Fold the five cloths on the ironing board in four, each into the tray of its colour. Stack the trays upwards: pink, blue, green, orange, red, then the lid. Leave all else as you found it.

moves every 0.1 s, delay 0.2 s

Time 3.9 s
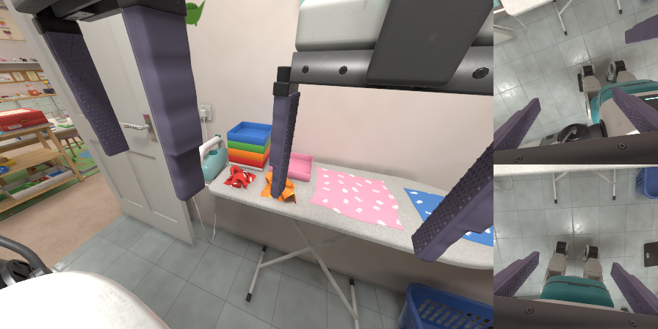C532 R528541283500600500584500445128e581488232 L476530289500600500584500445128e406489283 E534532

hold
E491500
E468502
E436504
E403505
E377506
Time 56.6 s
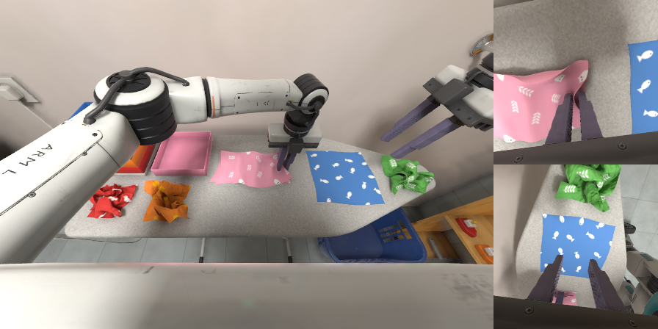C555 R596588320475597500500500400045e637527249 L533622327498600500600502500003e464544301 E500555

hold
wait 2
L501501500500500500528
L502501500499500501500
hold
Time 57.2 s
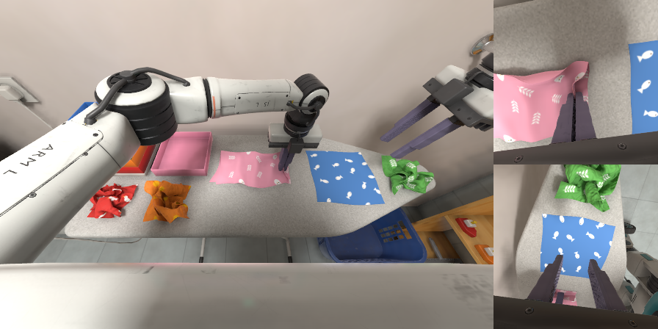C555 R596588320475597500500500400045e637527249 L533622327498600500600502500002e465544301 E500555

hold
hold
hold
hold
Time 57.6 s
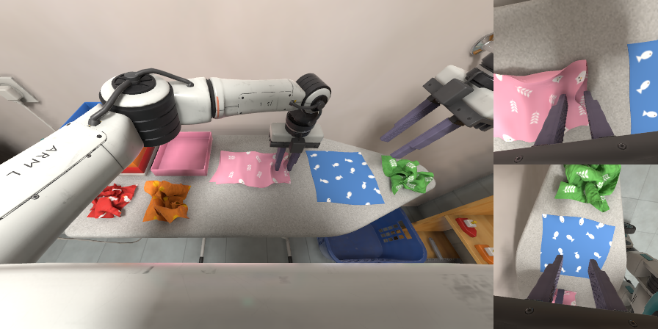C555 R596588320475597500500500400045e637527249 L533622327497600499600503500030e466544300 E500555

L504497500501500501511
L508494500501499502516
L507497500501499502500
L503502501501500502500
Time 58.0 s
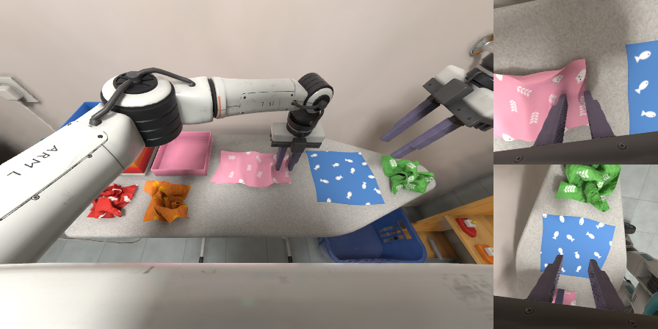C555 R596588320475597500500500400045e637527249 L535621327496600500600504501036e469543299 E500555

hold
L500501500
hold
hold
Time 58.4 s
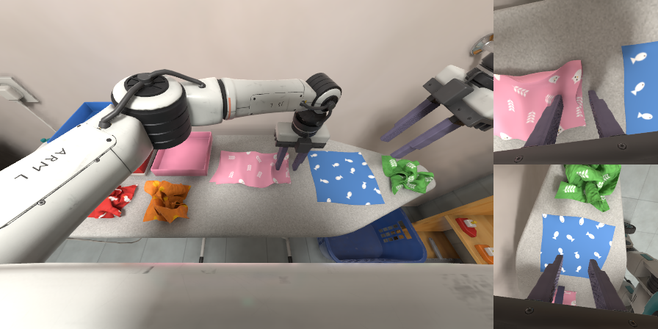C555 R596588320475597500500500400045e637527249 L536621327494600501600506501046e471544299 E500555

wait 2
L500501500
L500502500
L500503500
L500503500
L500503500
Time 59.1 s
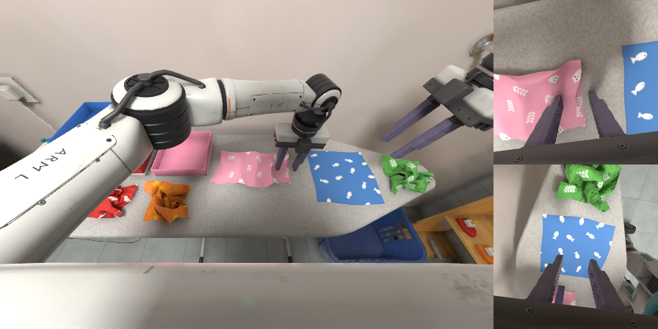C555 R596588320475597500500500400045e637527249 L536622327494600501600506501046e471544299 E500555

hold
hold
hold
L498503500500500500494
L497503500500500500488
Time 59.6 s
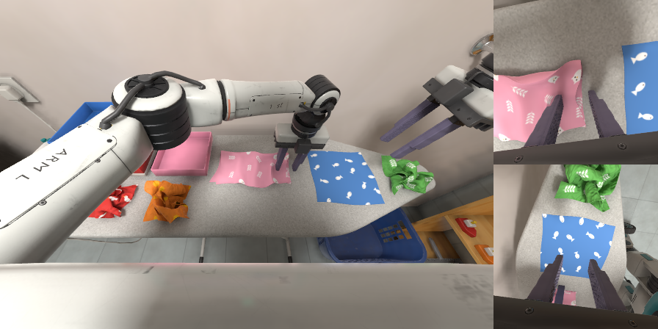C555 R596588320475597500500500400045e637527249 L536622327494600501600506501046e471544299 E500555

L496503500
L494503500500500502481
L493503500
L496503500500500500492
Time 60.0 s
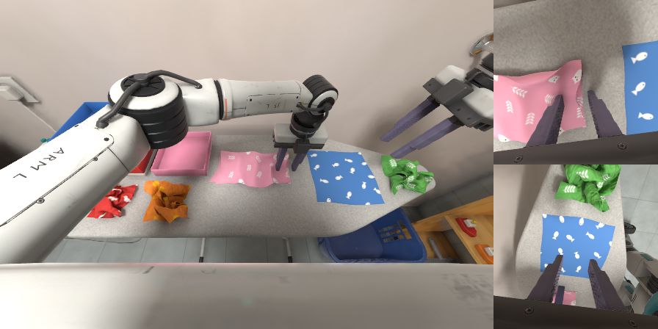C555 R596588320475597500500500400045e637527249 L534622327494600501600506501028e469544299 E500555

L495503500
L495504500499500501492
L494504500
L494504500500500501493
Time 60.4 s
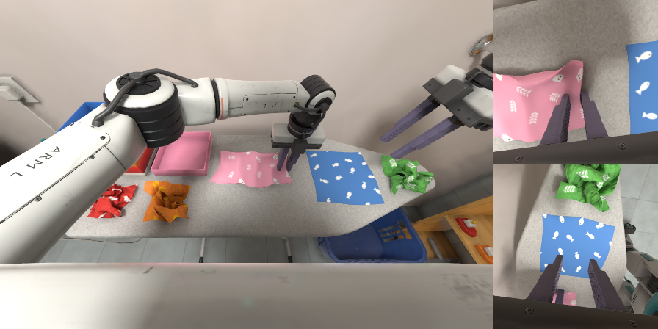C555 R596588320475597500500500400045e637527249 L534622327495600501600505500015e468544300 E500555

L494504500500499501493
L495505500499499501506
hold
hold
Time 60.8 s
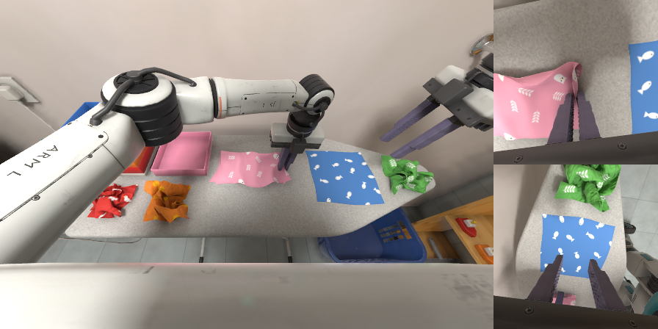C555 R596588320475597500500500400045e637527249 L533621327494600500600506501009e467544300 E500555

L500500500500500500500
hold
hold
hold
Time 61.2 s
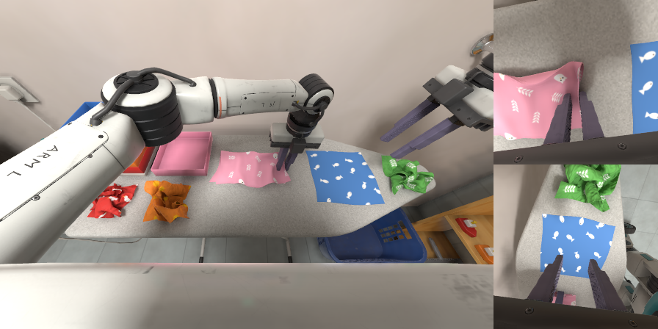C555 R596588320475597500500500400045e637527249 L533621327494600500600506501015e467543300 E500555

hold
L500502500
L500503500
L500502500500500500497
L500502500500500500509
hold
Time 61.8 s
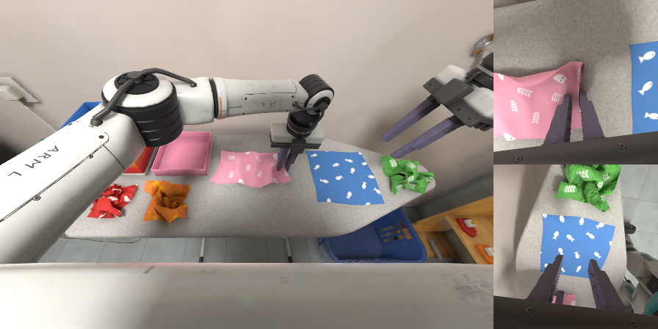C555 R596588320475597500500500400045e637527249 L533622327494600500600506501015e467544300 E500555

hold
hold
hold
hold
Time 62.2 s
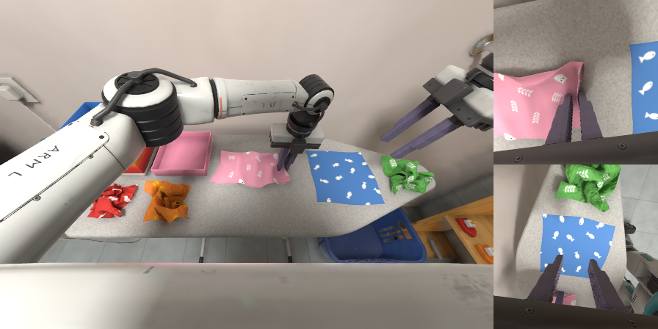C555 R596588320475597500500500400045e637527249 L533622327494600500600506501014e467544300 E500555

hold
L500502500500500500493
L500502500500500500493
L499502500500500500493
hold
L500502500
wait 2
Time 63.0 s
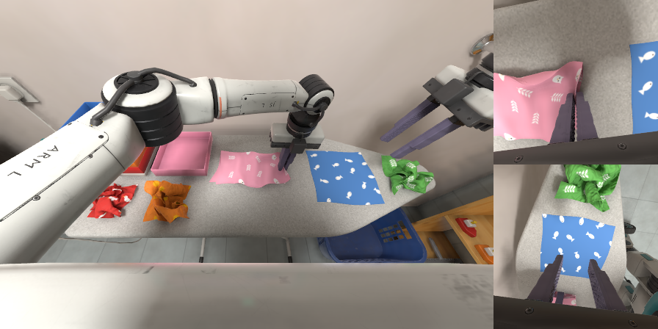C555 R596588320475597500500500400045e637527249 L533622327494600501600506501005e467544300 E500555

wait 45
L499495500
L497487500
L495482501500500499495
L495482500499500498500
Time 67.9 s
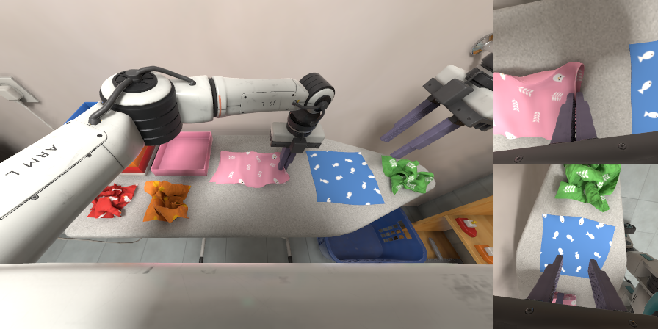C555 R596588320475597500500500400045e637527249 L532619327494600501600506501004e466542300 E500555

L493483500499500497500
L493483500499500495500
L492485500500500495500
L492488500500500496500
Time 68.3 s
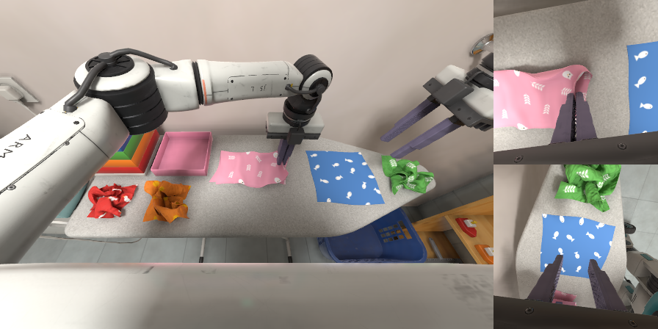C555 R596588320475597500500500400045e637527249 L529611327499600500600501501002e459538302 E500555

L495493500499500497500
hold
hold
hold
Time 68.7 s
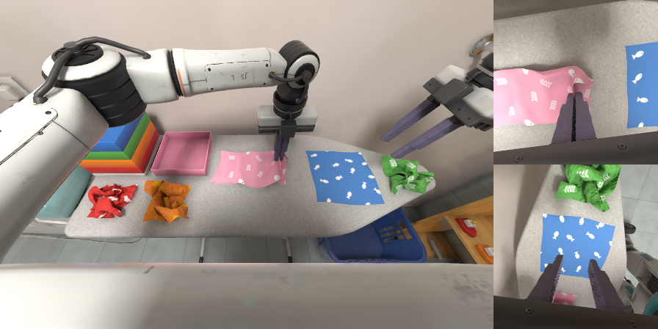C555 R596588320475597500500500400045e637527249 L527608327504600499600496501002e454537303 E500555

hold
L500500500
hold
L501501500
L503505500
L506509499501500501500
L508511499501501502500
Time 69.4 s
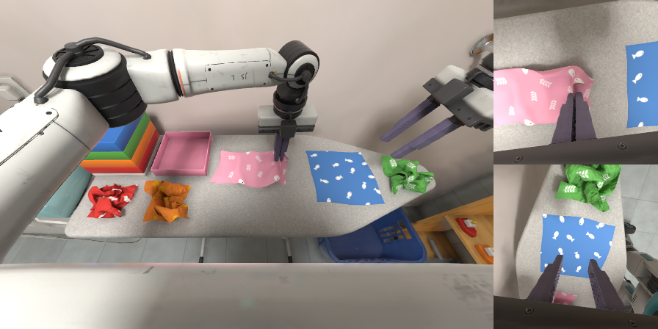C555 R596588320475597500500500400045e637527249 L527608327504600499600496501002e454538303 E500555

L509512500501501502500
L510512500
L510512500500500501500
L511512500
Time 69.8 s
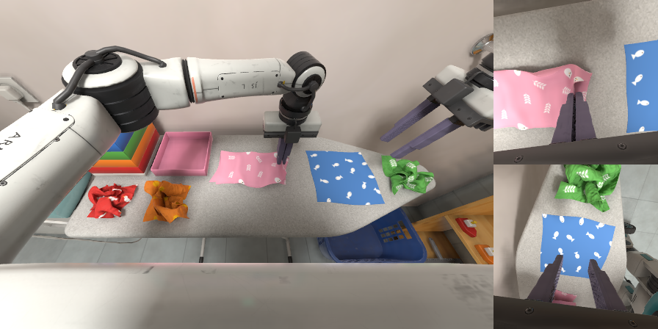C555 R596588320475597500500500400045e637527249 L531613327501600500600499500002e460540302 E500555

L511511500
L510510500
L509508500
hold
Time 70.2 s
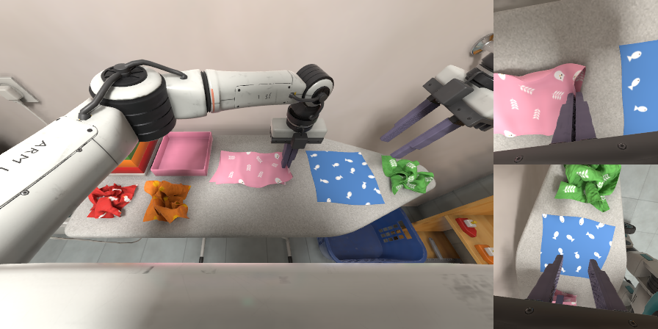C555 R596588320475597500500500400045e637527249 L536619327500600500600500500002e466543300 E500555

L502501500
hold
hold
L500500500500500500523
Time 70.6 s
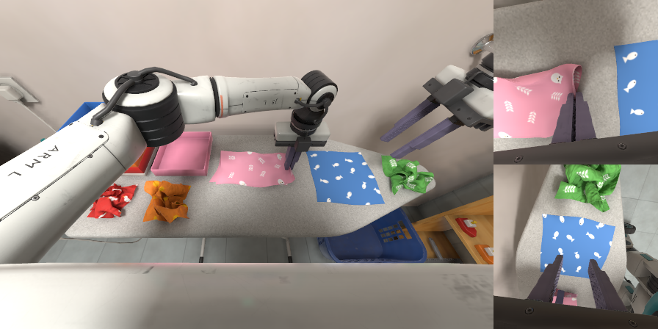C555 R596588320475597500500500400045e637527249 L537620327500600500600500500002e468544300 E500555

hold
hold
hold
hold
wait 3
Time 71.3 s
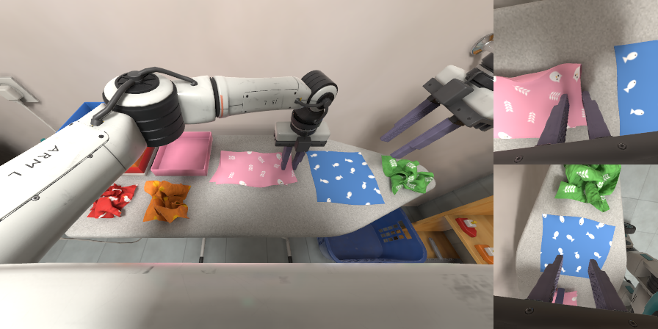C555 R596588320475597500500500400045e637527249 L538620327500600500600500500025e468544300 E500555

hold
L499489501
L498478503500500500507
L496476504
L491481504500500501521
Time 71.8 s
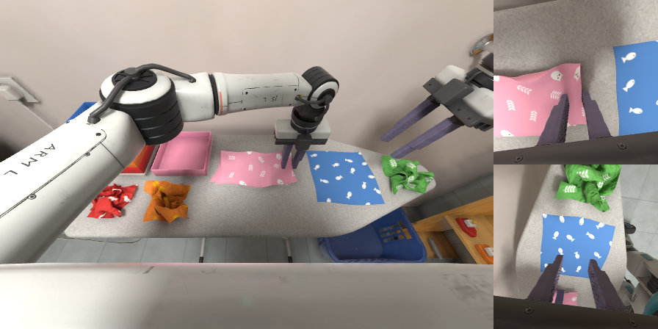C555 R596588320475597500500500400045e637527249 L537614328500600500600500500025e467541300 E500555

L482486508
L474489511500499500518
L468491512
L466494512500500500506
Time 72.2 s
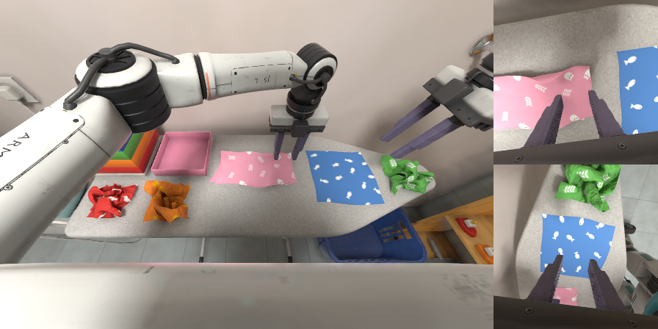C555 R596588320475597500500500400045e637527249 L530608331500600501600500500060e460537302 E500555

L468498511
L471501510499500501504
L475503509
L479504507
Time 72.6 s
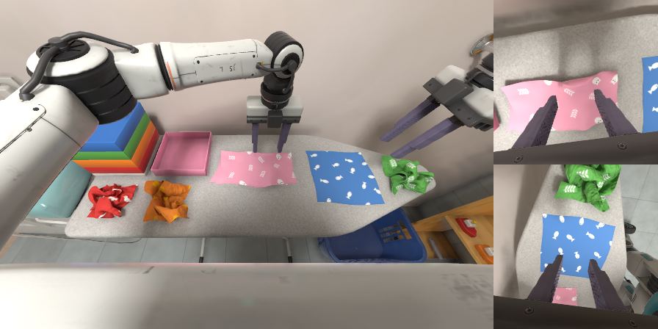C555 R596588320475597500500500400045e637527249 L516607336500600500600500501070e448536304 E500555

L487503504500500500500
hold
L500500500
hold
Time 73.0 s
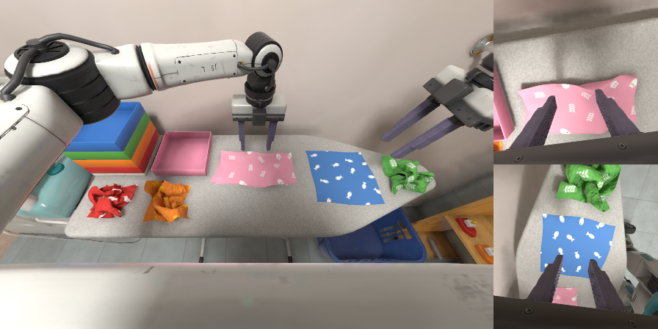C555 R596588320475597500500500400045e637527249 L510608338500600500600500501070e443537304 E500555

L501501501500500500495
L503508504
L505516507500500500491
L504519507
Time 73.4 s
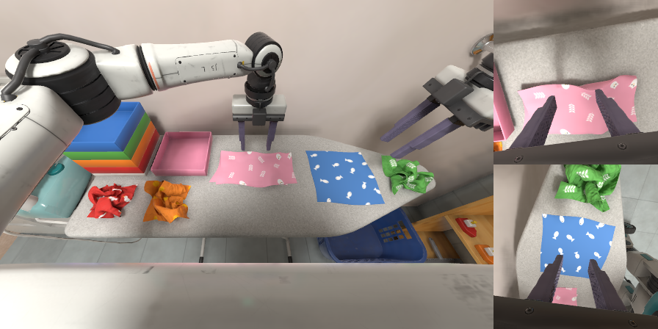C555 R596588320475597500500500400045e637527249 L511609338500600500600500500070e444537304 E500555

L503519504
L501520501
L500519501
L500512500
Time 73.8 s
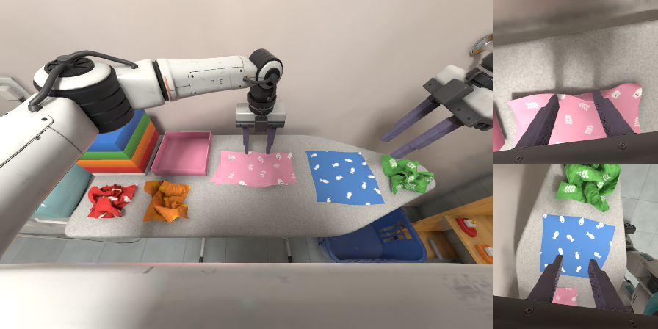C555 R596588320475597500500500400045e637527249 L512618340499600500600501501061e447542304 E500555

L500504500
hold
hold
hold
L500501500
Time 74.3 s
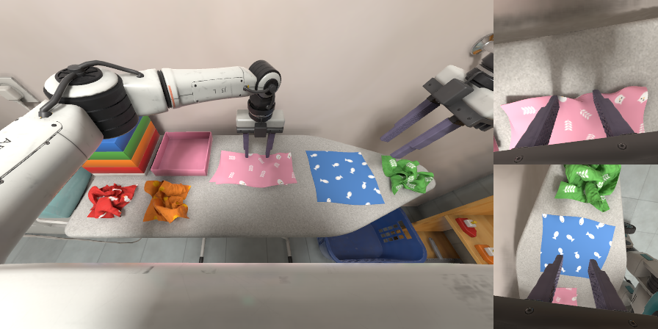C555 R596588320475597500500500400045e637527249 L512621340500600500600500500061e447544304 E500555

hold
L500502500
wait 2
L500502500500500500490
L500502500500500500490
L499502500500500500490
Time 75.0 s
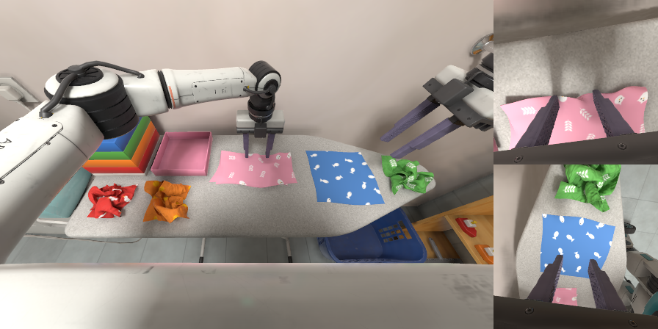C555 R596588320475597500500500400045e637527249 L512621340500600500600500500061e447544304 E500555

L500501500
hold
L500502500500500500494
hold
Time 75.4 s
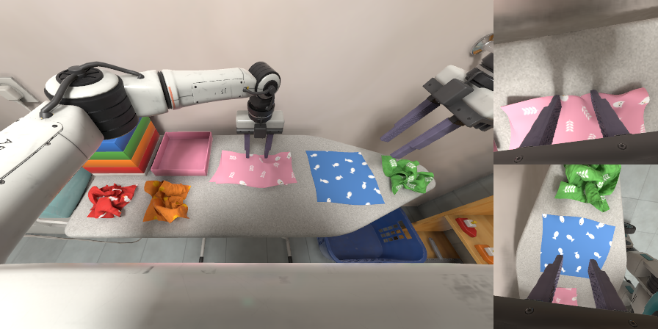C555 R596588320475597500500500400045e637527249 L512622340500600500600500500051e447544304 E500555

hold
L500502500500500500490
L500502500500500500490
L500502500500500500494
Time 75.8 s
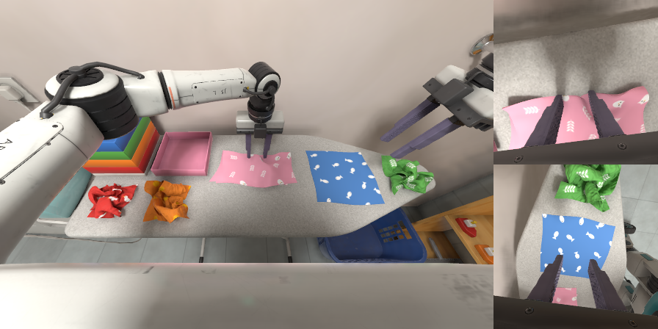C555 R596588320475597500500500400045e637527249 L512622340500600500600500500037e447544304 E500555

hold
hold
hold
hold
L500503500
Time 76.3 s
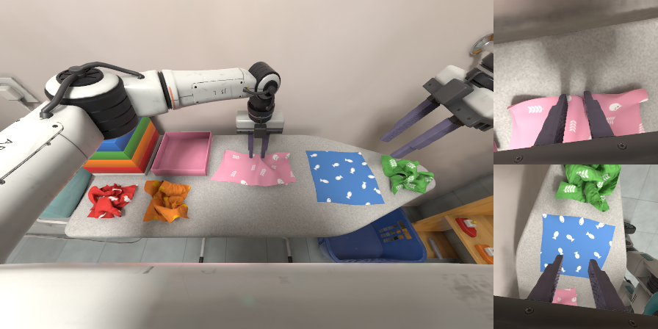C555 R596588320475597500500500400045e637527249 L512622340500600500600500501030e447544304 E500555

L500503500500500500490
L500502500500500500490
L500502499500500500494
hold
hold
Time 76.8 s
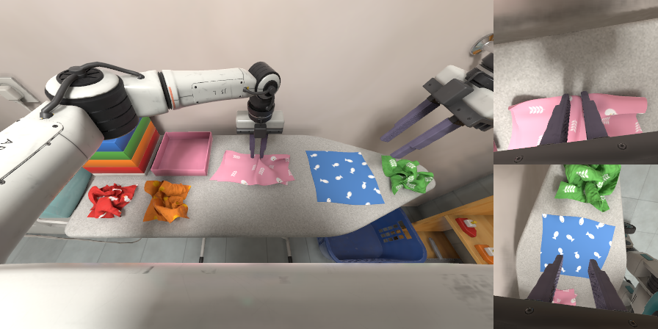C555 R596588320475597500500500400045e637527249 L512622340500600500600500501021e447544304 E500555

hold
L499503500499500500492
L499503500499500500492
L500503499499500500495
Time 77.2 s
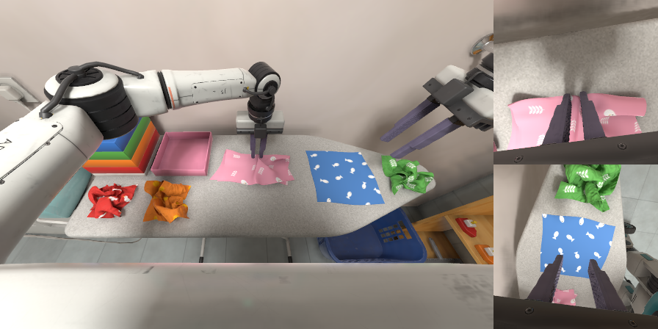C555 R596588320475597500500500400045e637527249 L512622341500600501600500501012e447544304 E500555

L500503498500500501495
L499503498500500501495
hold
L499503499
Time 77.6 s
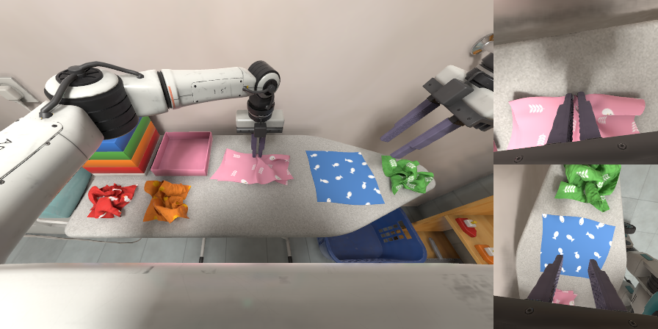C555 R596588320475597500500500400045e637527249 L512621341500600501600500501005e447544304 E500555

hold
hold
L499503499499500500490
hold
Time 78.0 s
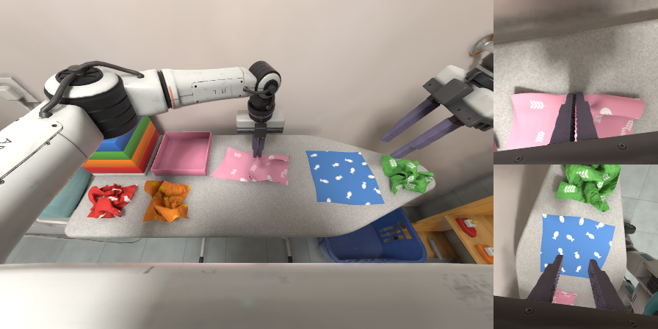C555 R596588320475597500500500400045e637527249 L512621341500600501600500501005e447544304 E500555

hold
L499502499
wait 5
L499495499
L499490498
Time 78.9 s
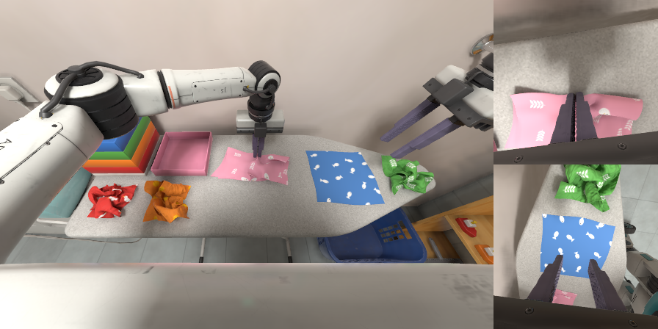C555 R596588320475597500500500400045e637527249 L512621341500600500600500501004e447544304 E500555

L499486499
L500483499500501500500
L500482500
L500483499
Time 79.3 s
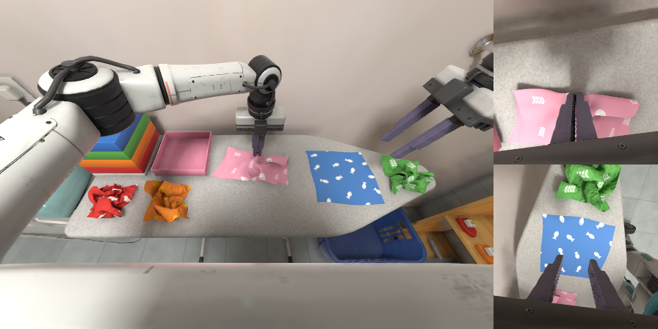C555 R596588320475597500500500400045e637527249 L512617340500600500600500501004e446541304 E500555

L500484499
L500486499
L500492500
hold
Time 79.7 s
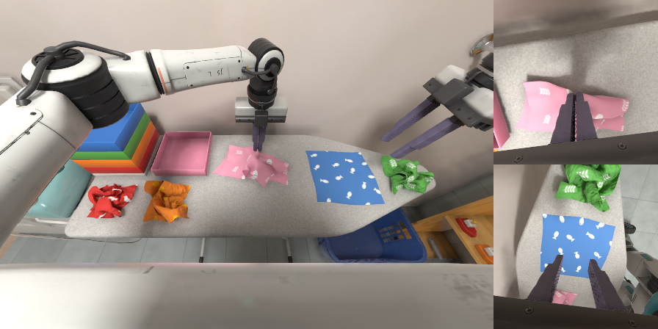C555 R596588320475597500500500400045e637527249 L512609340500600500600500500004e446537304 E500555

hold
hold
hold
hold
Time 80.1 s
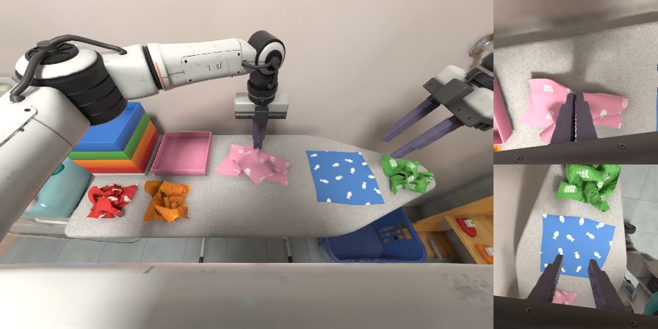C555 R596588320475597500500500400045e637527249 L512608340500600500600500500004e446537304 E500555

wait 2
L501506501
L502512502
L503515504
L503515506
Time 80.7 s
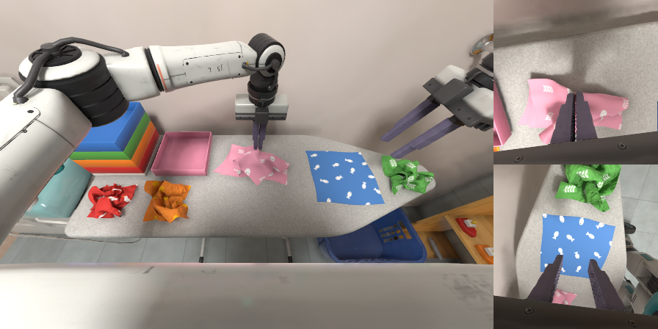C555 R596588320475597500500500400045e637527249 L512611340500600500600500500004e447539304 E500555

L503515507
L503514508
L503513508
L503511508
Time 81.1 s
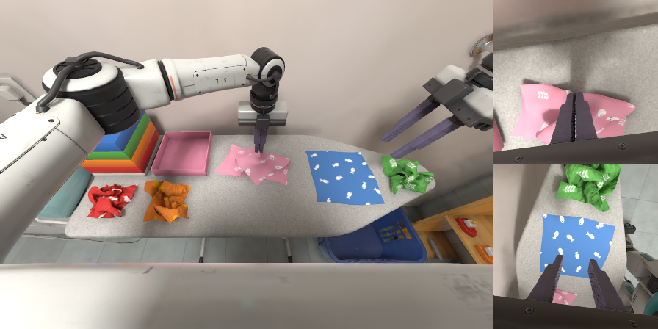C555 R596588320475597500500500400045e637527249 L514618343500600500600500500004e450542304 E500555

L501506505
hold
hold
hold
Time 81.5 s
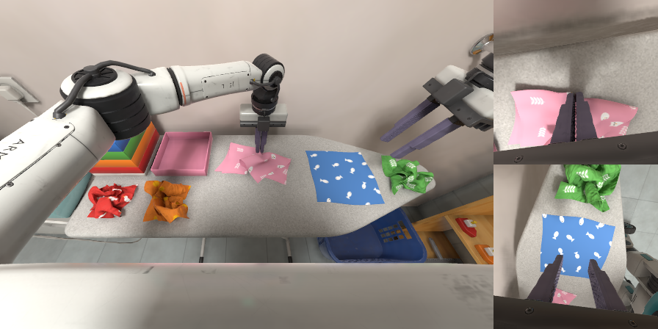C555 R596588320475597500500500400045e637527249 L514620345500600500600500500004e452544303 E500555

hold
L500501500500500501540
L500501500500500501540
L500500500500500500540
L500500500500500500540
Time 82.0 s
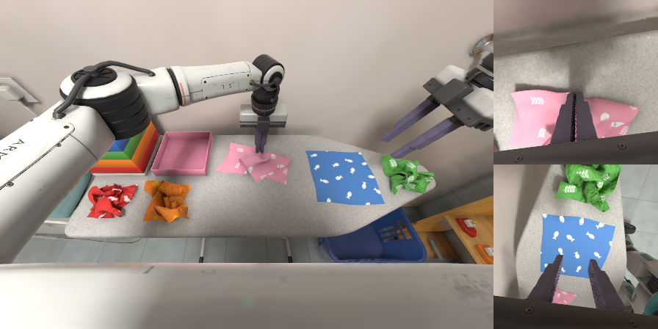C555 R596588320475597500500500400045e637527249 L514620345499600500600501500004e453544303 E500555

L500500500500500500540
hold
hold
hold
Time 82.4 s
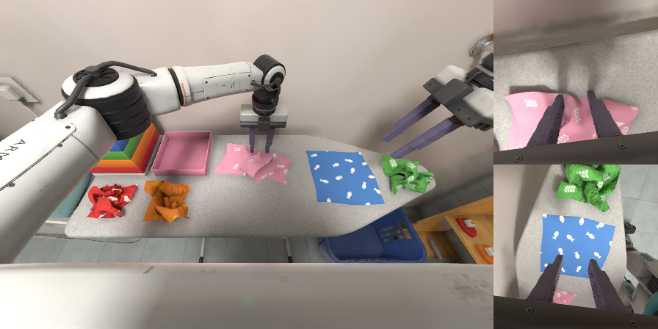C555 R596588320475597500500500400045e637527249 L514620345499600500600501500044e453544303 E500555

hold
hold
hold
hold
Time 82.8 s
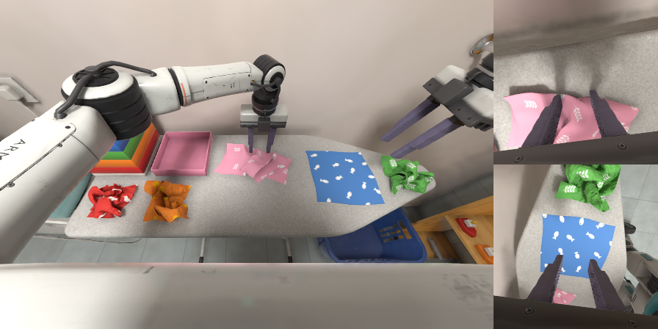C555 R596588320475597500500500400045e637527249 L514620345499600500600501500050e453544303 E500555

hold
R487500499 L499488500
R473501498 L498476499
R469500497 L497473498500499499500
R472500497 L496477496500497499500
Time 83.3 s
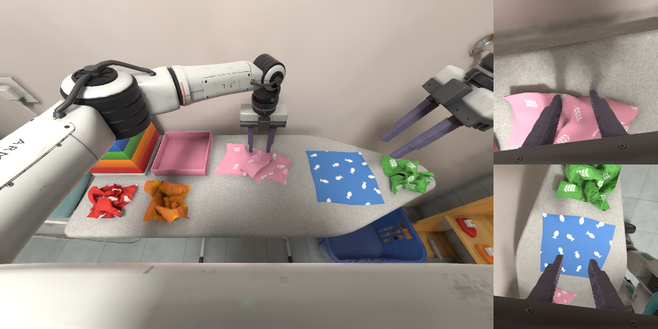C555 R592588320475597500500500400045e636526251 L514617345499600500600501500050e452541303 E500555

R476500498 L495480495499493499500
R479500498 L493483494499488498497
R481500498 L491484493499485498500
R481500497500500501497 L489485490498485497500
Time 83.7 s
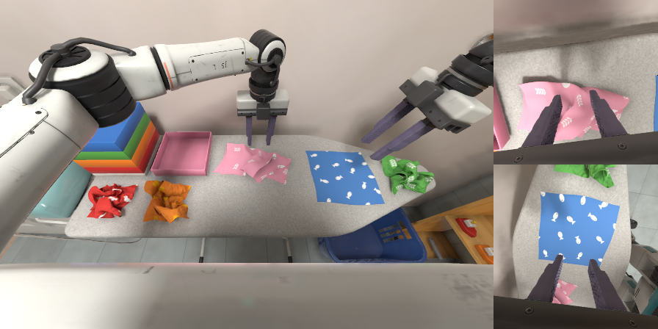C555 R580588319475597500500500400045e635525254 L512607343501600500600499508050e446536304 E500555

R483500497e496494506 L487485489498484497500
R484500498 L486486488499484497500
R485499498 L485488487498484497497
R486500498 L484489487498483497495
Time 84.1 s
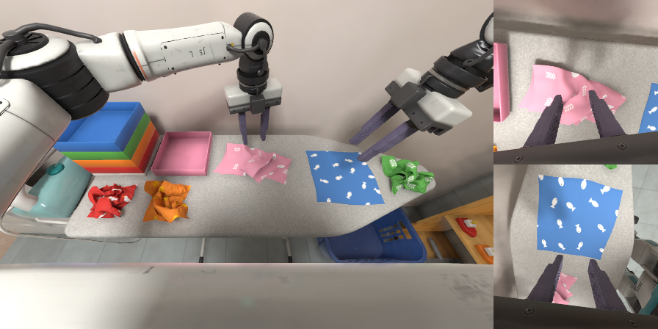C555 R572588318474597500500500400045e633523257 L507600339506600499595495531047e435533303 E500555

R486500498 L483490487498483497500
R486500498 L483491486498483497500
R486500499500499500500 L483492487498482497500
R485500500500499500497 L484494489498482498500
